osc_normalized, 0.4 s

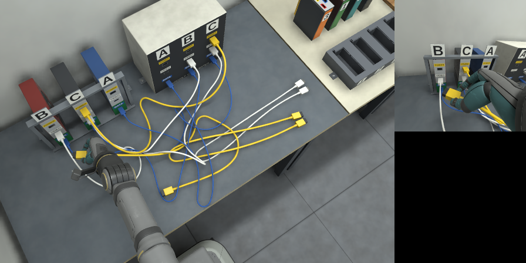R 533 53 172, 34 54 -77, 84 -54 -1, 6, tips 12 27 104, 13 54 105, 5 38 53. Base. Camera 90 -28 1127, 32 -21 -92, -55 -84 0

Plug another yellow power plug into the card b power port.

[0.122, 0.065, 0.023, -0.003, -0.006, -0.355, 1.00, 0.000, 0.000, 0.000, 0.000, 0.000, 0.000, 0.000, 0.000, 0.000, 0.000, 0.000, 0.000]
